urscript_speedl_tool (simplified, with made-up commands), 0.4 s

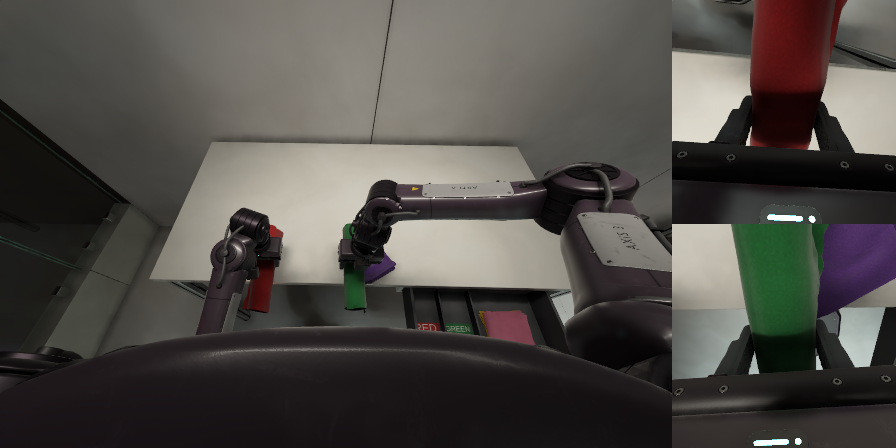R 51 641 253, -13 99 0, 99 13 0, 57. L -209 642 264, -10 99 0, -99 -10 0, 57. Base. Head 0 58. Camera 1641, 0 85 53, 100 0 0

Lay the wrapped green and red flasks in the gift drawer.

right: speedl(in_tool([0.000, 0.001, 0.000, 0.00, 0.00, 0.00]), a=5)
right: rq_move(134)
left: speedl(in_tool([0.000, -0.001, 0.000, 0.00, 0.00, 0.00]), a=5)
left: rq_move(136)
set_base([-0.015, -0.039, 0.000])
set_head([0.00, 0.00])
